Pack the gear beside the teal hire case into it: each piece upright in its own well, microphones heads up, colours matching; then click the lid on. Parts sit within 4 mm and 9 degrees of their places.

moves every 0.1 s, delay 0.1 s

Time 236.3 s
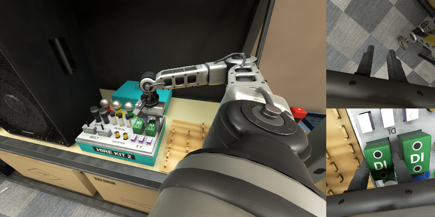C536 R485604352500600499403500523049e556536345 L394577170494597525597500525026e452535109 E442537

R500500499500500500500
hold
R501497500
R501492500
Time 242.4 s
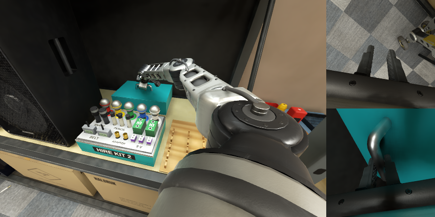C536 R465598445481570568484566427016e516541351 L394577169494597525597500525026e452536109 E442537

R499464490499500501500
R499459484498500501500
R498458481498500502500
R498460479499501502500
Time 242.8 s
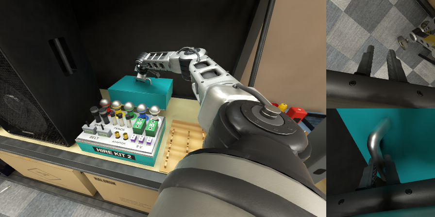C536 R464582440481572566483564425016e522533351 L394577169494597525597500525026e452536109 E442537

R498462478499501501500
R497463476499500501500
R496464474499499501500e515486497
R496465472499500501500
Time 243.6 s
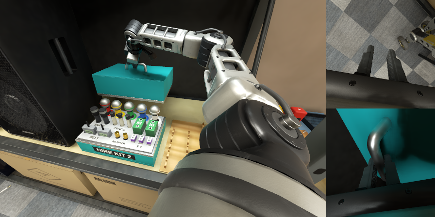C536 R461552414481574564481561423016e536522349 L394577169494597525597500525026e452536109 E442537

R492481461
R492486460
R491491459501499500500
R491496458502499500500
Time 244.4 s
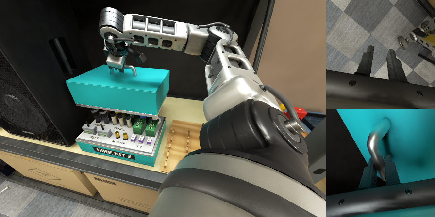C536 R454548379481572567482564425016e535519349 L394577170494597525597500525026e452536109 E442537

R492504461502499499500
R492503465502499500500
R494501475502499500500
R497500485
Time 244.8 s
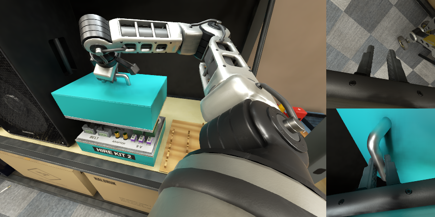C536 R451550365481570569483567427016e530517349 L394577170494597525597500525026e452536109 E442537

R499499493
hold
hold
hold
R500505499
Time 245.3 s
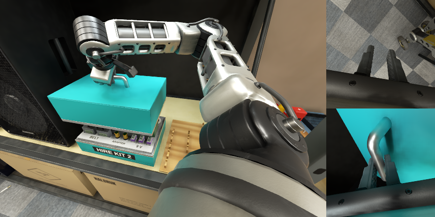C536 R450550363481570569483567427016e529516349 L394577170494597525597500525026e452536109 E442537

R499512498501500500500
R500520498e498504501
R500525498501500500500e498504501
R500529499
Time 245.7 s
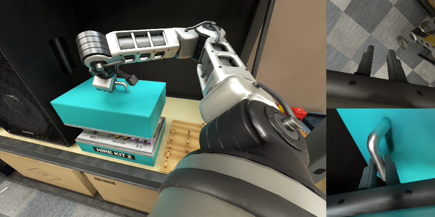C536 R450559363481569570482568428016e528518349 L394577170494597525597500525026e452536109 E442537

R500530499
R501530499
R501528499
R501520499
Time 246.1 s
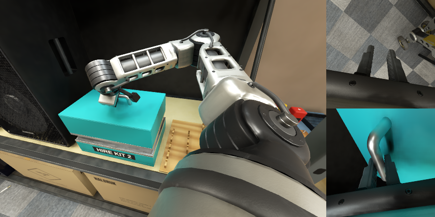C536 R450573363481569570482568429016e527523350 L394577169494597525597500525026e452536109 E442537

R500512499
R500507499
R500505499
hold
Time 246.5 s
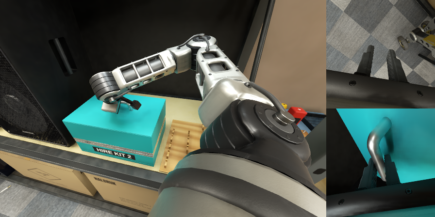C536 R450578362481569570483568428016e526525351 L394577169494597525597500525026e452536109 E442537

R500499500
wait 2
R500501499
R500504499
R500506499
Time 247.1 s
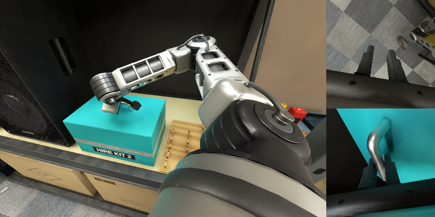C536 R450578363481569570483567428016e526525351 L394577170493597525597500525026e452536109 E442537

R500509499
R500510499
R500511499
hold
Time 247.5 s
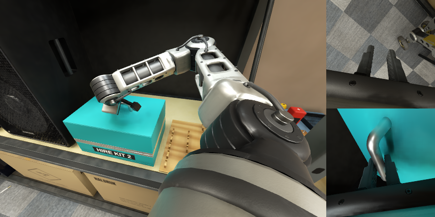C536 R450578363480568571482569430016e525525351 L394578170493597525597500525026e452536110 E442537

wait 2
R500513499
R500514499
R500514498
R500515498
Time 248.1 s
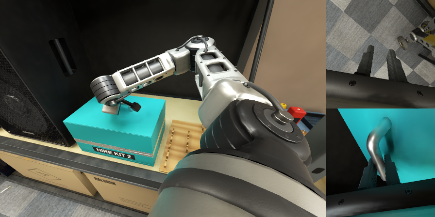C536 R450578363480567572482569430016e525526351 L394578170493597525597500525026e452536110 E442537

hold
R500514498497500499500
R500511498
R500507498
R500502498e499496499
R500497498
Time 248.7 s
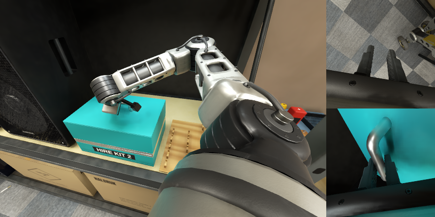C536 R450578363481568571482568429016e526525351 L394577170493597525597500525026e452536109 E442537

R499496498
R499495498
hold
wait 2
R500498499
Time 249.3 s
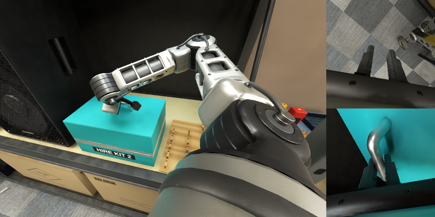C536 R450578363481569570483567428016e526524350 L394577169494597525597500525026e452536109 E442537

hold
hold
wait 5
R500500500500500500510
R500500500500500500507
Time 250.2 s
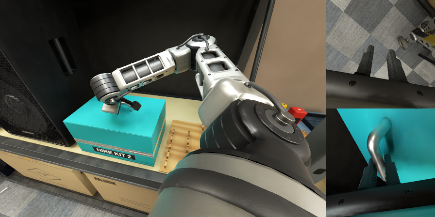C536 R450578363481569570483568428017e526524351 L394577170494597525597500525026e452536109 E442537

hold
R501502499
R501500498
R502495495
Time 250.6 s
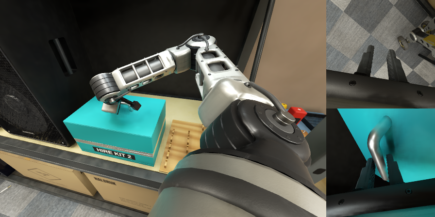C536 R450578363481569570482568428023e526524351 L394578170494597525597500525026e452536109 E442537

R502489490
R505482483
R506475480499500500540
R507468490495501502540
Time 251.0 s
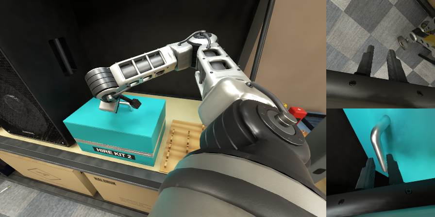C536 R451571357481569570482567428023e526523350 L394578170494597525597500525026e452536109 E442537

R507463505492502503533
R507461521491502502500
R506461531493502502500
R505461536498501501500e512494497
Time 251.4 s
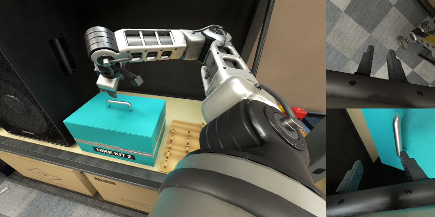C536 R454555362480576562478558422070e533520350 L394577170494597525597500525026e452536110 E442537

R504461537502500499500e506491497
R504462535506499498500e503493498
R504467531509498497500e500493498
R503476523508498498500
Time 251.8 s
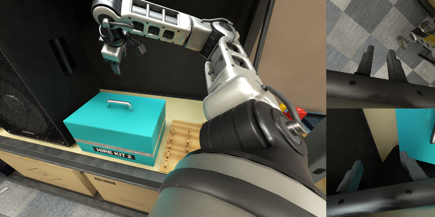C536 R457537379481573566481563425070e536516348 L394578170494597525597500525026e452536110 E442537

R501486513506499499500
R501493506
hold
R500500500
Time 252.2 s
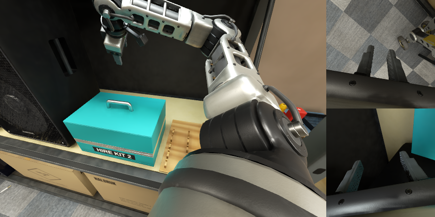C536 R457532382481569570482567428070e537516348 L394578170494597525597500525026e452536110 E442537

hold
hold
hold
hold
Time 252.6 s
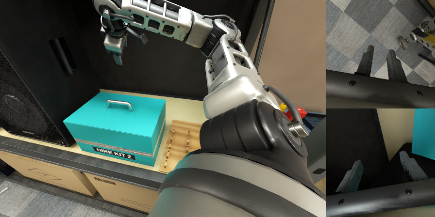C536 R457533382481569570482567428070e537516348 L394578170494597525597500525026e452536110 E442537

hold
hold
hold
hold
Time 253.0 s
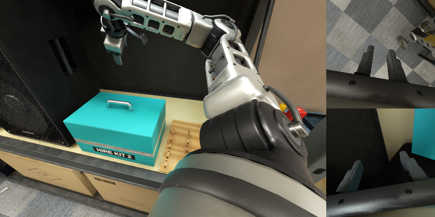C536 R457533382481569570482567428070e537516348 L394578170494597525597500525026e452536110 E442537

done
